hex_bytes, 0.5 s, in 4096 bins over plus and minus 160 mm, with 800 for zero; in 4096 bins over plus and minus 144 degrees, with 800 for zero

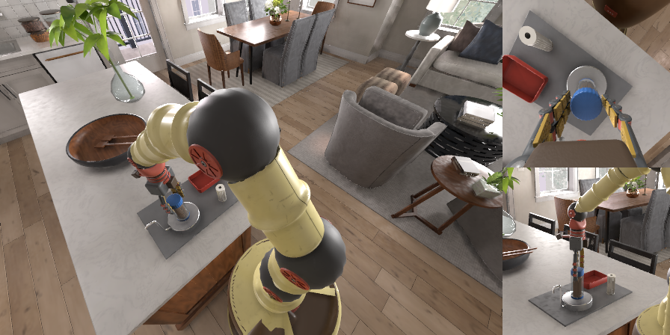R -302 670 372, 0 100 1, -15 1 -99, 67. Camera 837, 0 77 63, 100 0 0

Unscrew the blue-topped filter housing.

8068067FF800802840A4A
